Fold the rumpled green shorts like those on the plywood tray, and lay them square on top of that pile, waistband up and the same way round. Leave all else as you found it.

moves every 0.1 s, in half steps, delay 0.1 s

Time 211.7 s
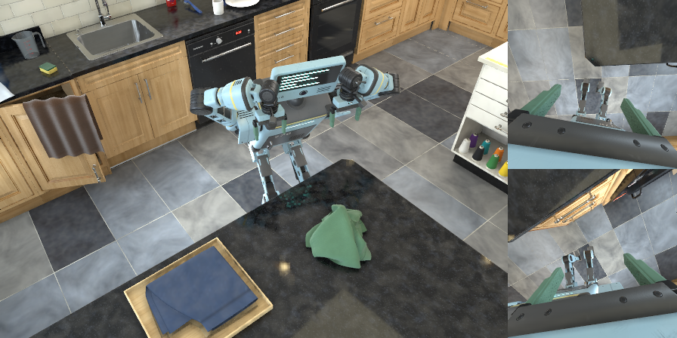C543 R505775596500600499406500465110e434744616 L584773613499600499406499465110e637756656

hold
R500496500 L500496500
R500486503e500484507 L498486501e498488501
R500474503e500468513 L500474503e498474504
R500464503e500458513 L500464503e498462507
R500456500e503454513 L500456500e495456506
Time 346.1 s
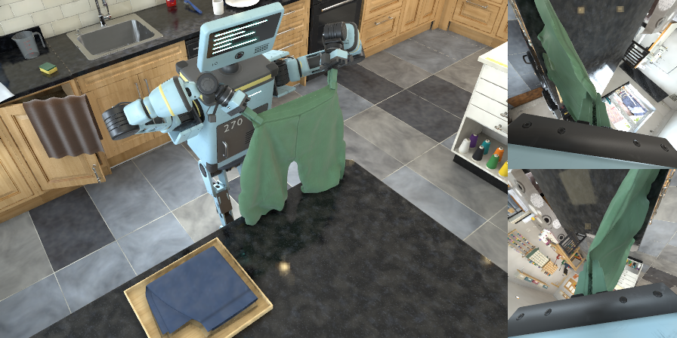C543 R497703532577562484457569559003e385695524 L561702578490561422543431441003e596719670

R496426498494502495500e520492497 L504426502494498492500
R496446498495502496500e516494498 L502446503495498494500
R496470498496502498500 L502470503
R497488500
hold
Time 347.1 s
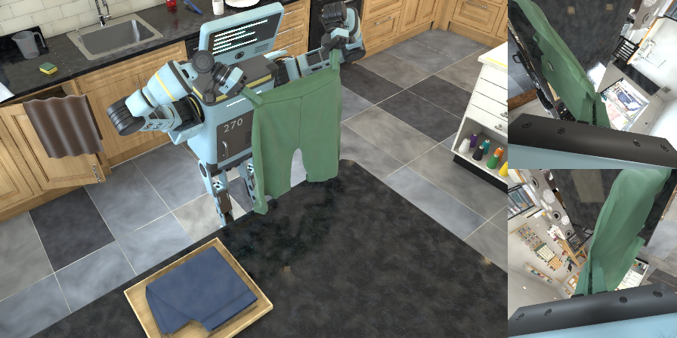C543 R497688532579558481460573555003e389693524 L561688578493558419540427444003e594714666

hold
hold
hold
hold
hold
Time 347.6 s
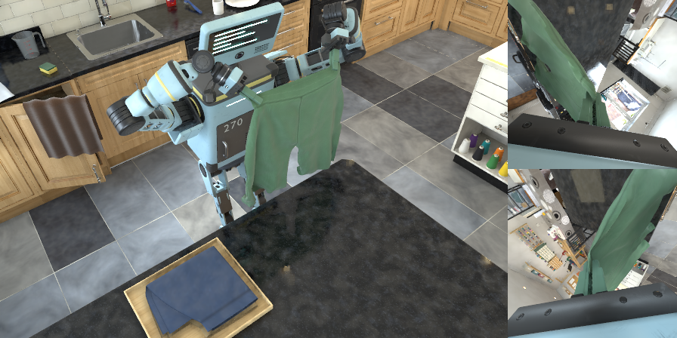C543 R497688532579558481460573555003e389693524 L561688578493558419540427444003e594714666

hold
hold
hold
hold
hold
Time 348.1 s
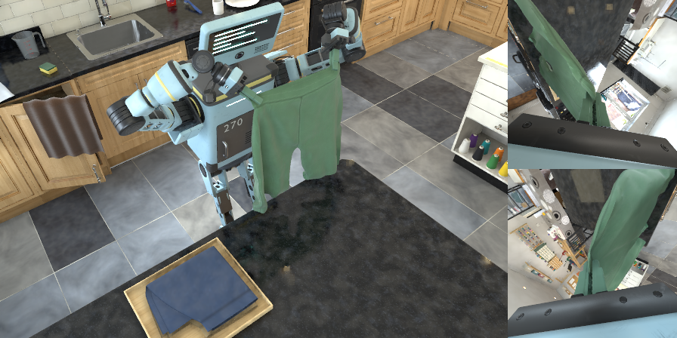C543 R497688532579558481460573555003e389693524 L561688578493558419540427444003e594714666

hold
hold
hold
hold
hold
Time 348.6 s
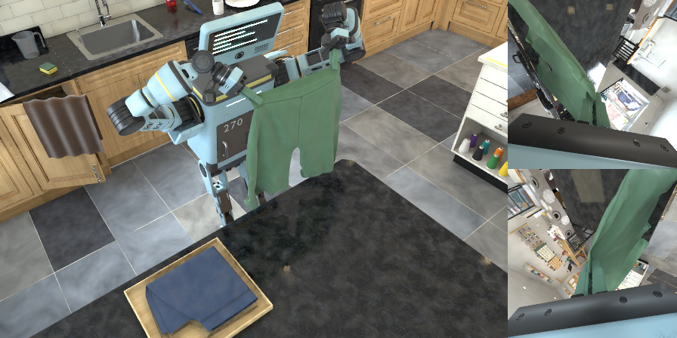C543 R497688532579558481460573555003e389693524 L561688578493558419540427444003e594714666

hold
hold
hold
hold
hold
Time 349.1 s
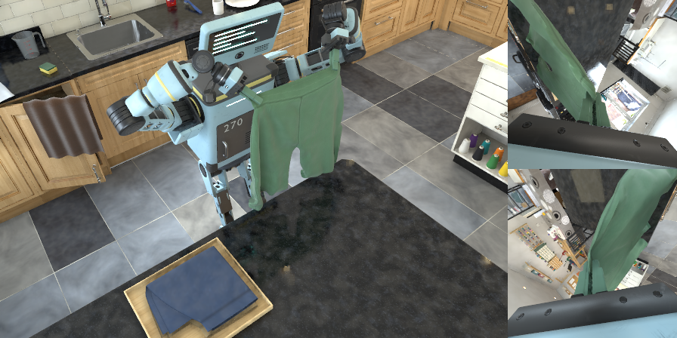C543 R497688532579558481460573555003e389693524 L561688578493558419540427444003e594714666

hold
hold
hold
hold
hold
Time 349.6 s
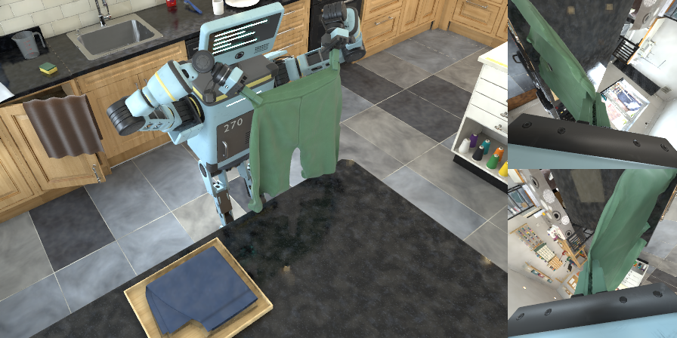C543 R497688532579558481460573555003e389693524 L561688578493558419540427444003e594714666

hold
hold
hold
hold
hold
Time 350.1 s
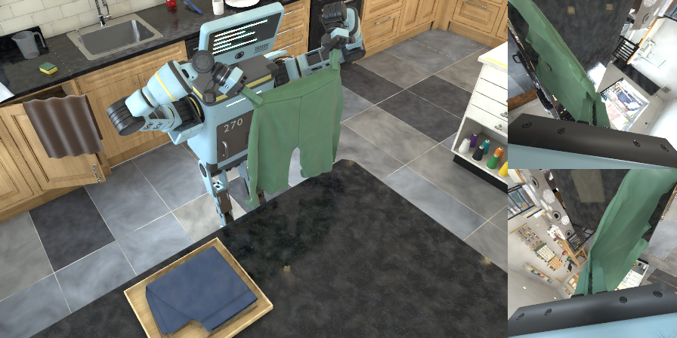C543 R497688532579558481460573555003e389693524 L561688578493558419540427444003e594714666

hold
hold
hold
hold
hold
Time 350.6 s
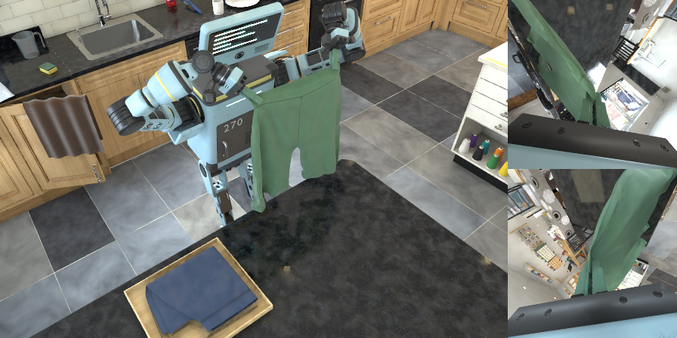C543 R497688532579558481460573555003e389693524 L561688578493558419540427444003e594714666

hold
hold
hold
hold
hold
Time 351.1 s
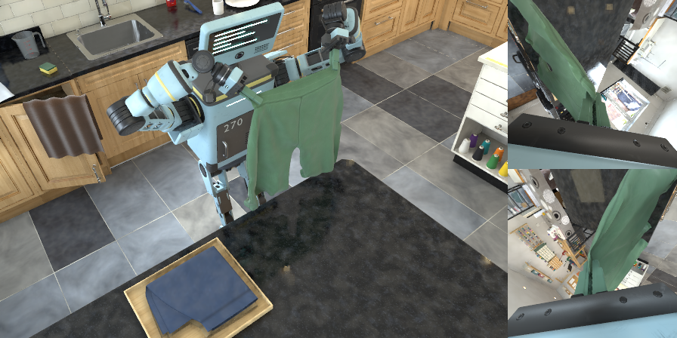C543 R497688532579558481460573555003e389693524 L561688578493558419540427444003e594714666

hold
hold
hold
hold
hold
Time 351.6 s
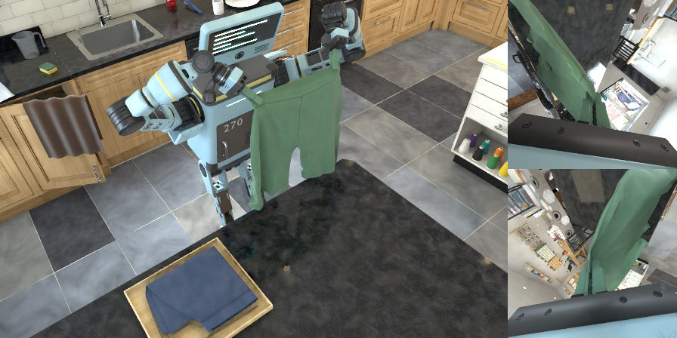C543 R497688532579558481460573555003e389693524 L561688578493558419540427444003e594714666

hold
hold
hold
hold
hold
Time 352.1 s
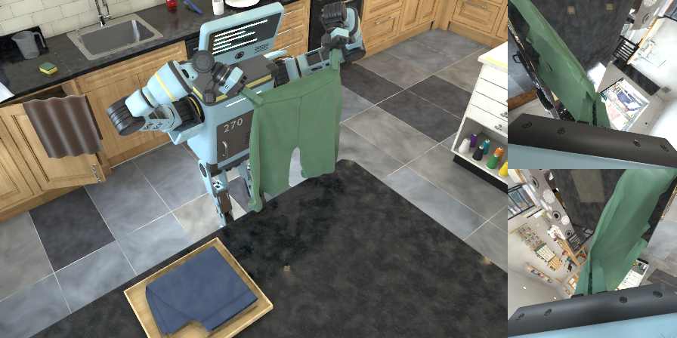C543 R497688532579558481460573555003e389693524 L561688578493558419540427444003e594714666

hold
hold
hold
hold
hold
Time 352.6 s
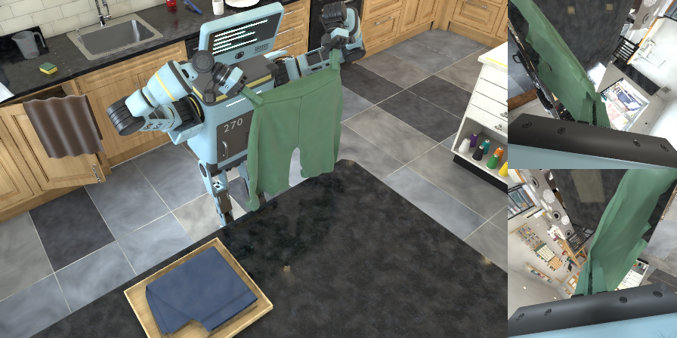C543 R497688532579558481460573555003e389693524 L561688578493558419540427444003e594714666

hold
hold
hold
hold
hold
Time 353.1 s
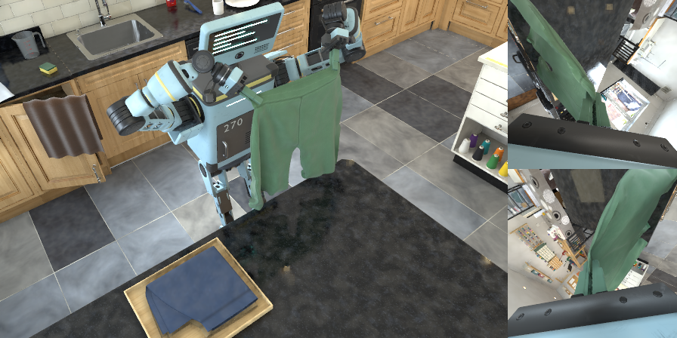C543 R497688532579558481460573555003e389693524 L561688578493558419540427444003e594714666

hold
hold
hold
hold
hold
